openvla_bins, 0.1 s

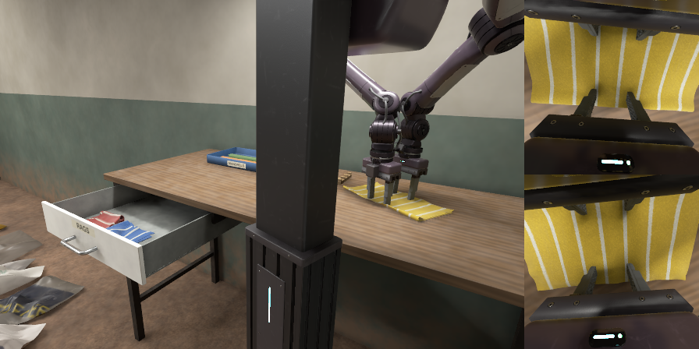R 455 60 997, -5 96 26, -44 -25 86, 55. L 361 73 952, 4 95 30, 44 25 -86, 55. Base. Camera 1202, 0 -96 -28

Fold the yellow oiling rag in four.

128 128 128 128 128 128 118 128 128 128 128 128 128 118 128 128 128
